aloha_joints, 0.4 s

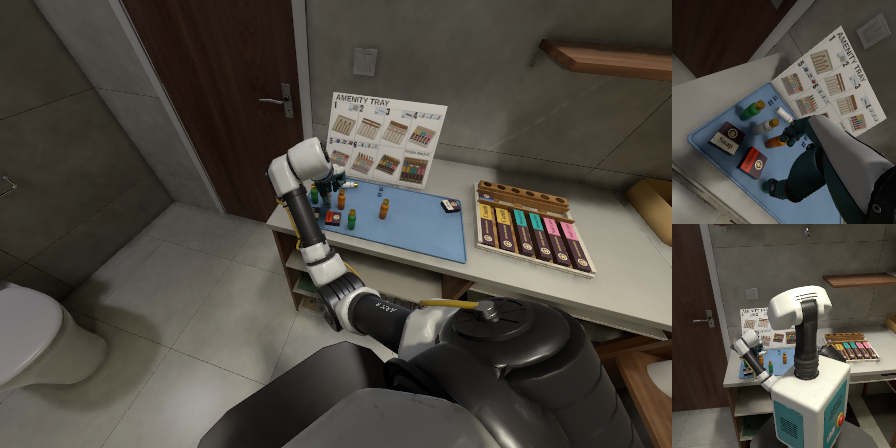R joints 36 -3 98 -35 -104 20, 517 -304 120, -13 -16 -98, 77 -64 0, 59, tips 15 10 124, 24 84 125, 6 85 125, -10 40 66, -21 39 60. Torso joints 332. Base. Head -32 47. Camera 78 -42 579, 55 -36 -75, -52 -85 2
[0.628, -0.051, 1.708, -0.609, -1.813, 0.340, 0.62, 0.015, 0.010, 0.124, 0.024, 0.084, 0.125, 0.006, 0.085, 0.125, -0.010, 0.040, 0.066, -0.021, 0.039, 0.060, 0.332, 0.000, 0.000, 0.000, -0.551, 0.816]

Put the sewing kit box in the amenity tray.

[0.628, -0.055, 1.712, -0.613, -1.816, 0.338, 0.62, 0.015, 0.010, 0.124, 0.024, 0.084, 0.125, 0.007, 0.084, 0.125, -0.010, 0.040, 0.065, -0.021, 0.039, 0.060, 0.332, 0.001, 0.000, -0.002, -0.551, 0.816]
